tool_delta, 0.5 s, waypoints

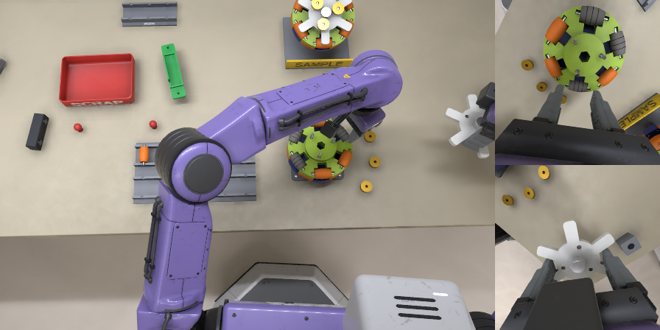R 456 796 321, 0 100 0, 46 0 89, 82. L 210 857 341, 0 100 0, -54 0 84, 47. Base. Camera 963, 0 96 29, 100 0 0

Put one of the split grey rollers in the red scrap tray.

R500500500500500500492 L498500532500500499500 B500500500
